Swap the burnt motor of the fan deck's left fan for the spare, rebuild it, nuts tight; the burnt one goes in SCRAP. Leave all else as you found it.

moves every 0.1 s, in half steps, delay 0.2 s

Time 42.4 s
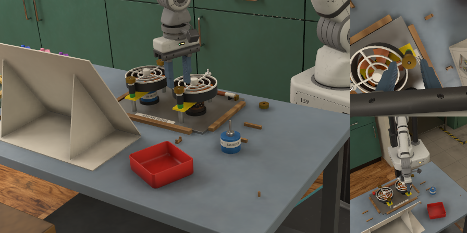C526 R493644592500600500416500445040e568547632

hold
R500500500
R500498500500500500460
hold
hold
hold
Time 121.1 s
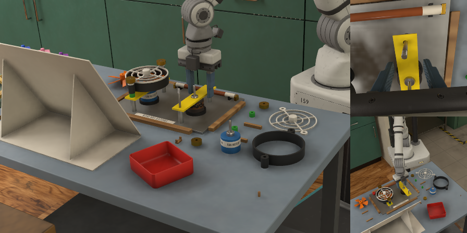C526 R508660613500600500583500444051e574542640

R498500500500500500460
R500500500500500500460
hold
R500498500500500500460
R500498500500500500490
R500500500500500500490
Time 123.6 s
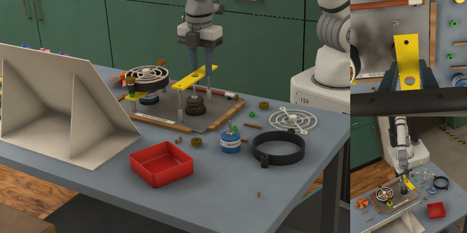C526 R509640600499600500583501444035e581540638

R514502391
R514506391
R513512393
R511516392
R511520392
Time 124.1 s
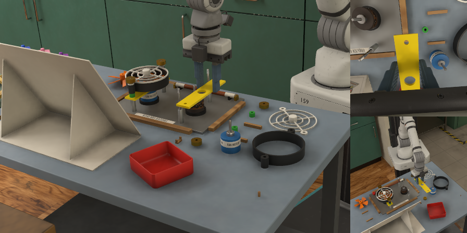C526 R512641570499600501583501444035e576545624

R513528395
R513536396
R511546402498502500500
R510556410
R507570424
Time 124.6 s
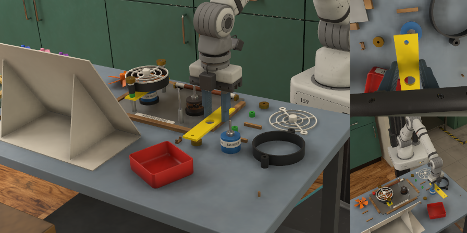C526 R515648542499600501583501444035e571557606

R506578440
R503574466
R503562486
R500542498
R500526500
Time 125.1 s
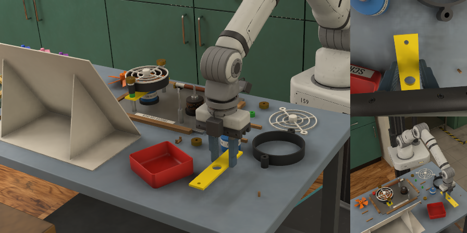C526 R517667526500600500583500444035e567570593

R500512502
R500506500500500500511
hold
hold
hold
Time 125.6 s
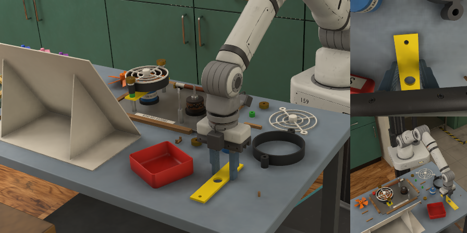C526 R517672526500600500583500444035e566571593

hold
hold
R504492501500500500521
R503474507
R499450526
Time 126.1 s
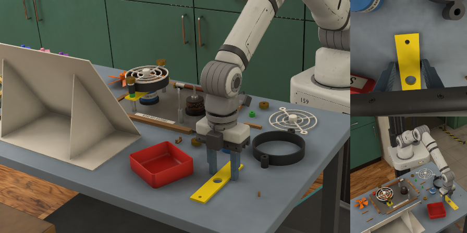C526 R517672526500600500583500444050e566571593

R492438549
R488438571
R485444585
R483450593
R483454595
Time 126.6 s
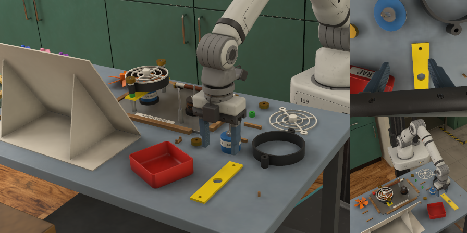C526 R515658538500600500583500444066e568562601

R483460596
R485464597
R484468599
R482470600
R482474600
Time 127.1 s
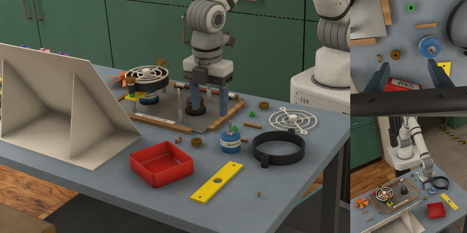C526 R510647566500600499583500444066e573547622

R482476600
R481480602502500500500
R482486600
R486494591
R488502579
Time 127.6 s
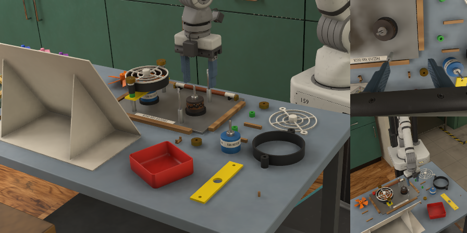C526 R506641594500600499583500444066e578541636

R491512555
R494518531
R495514513
R499504504
hold
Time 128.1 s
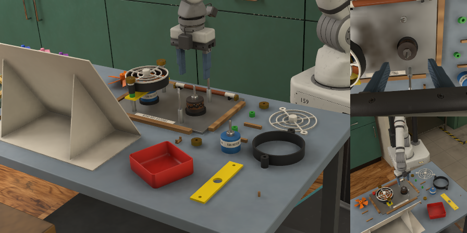C526 R503644607500600500583500444066e578540640

hold
R498514498
R496532497
R498554500
R500566500
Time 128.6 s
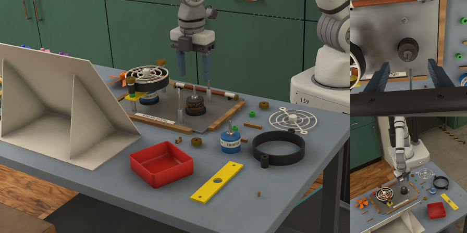C526 R503647606500600500583500444066e576541639

R500566500
R500558500
R500544500
R500530500
R500514500
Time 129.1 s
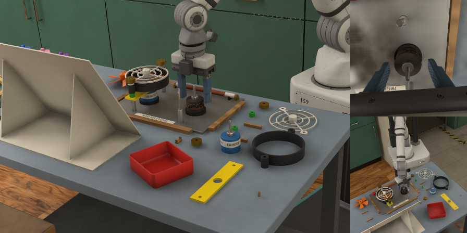C526 R503663606500600500583500444066e569545636

hold
hold
R500500500502500500460
R500500500502500500460
R502500500500500500460
R502500502500500500460
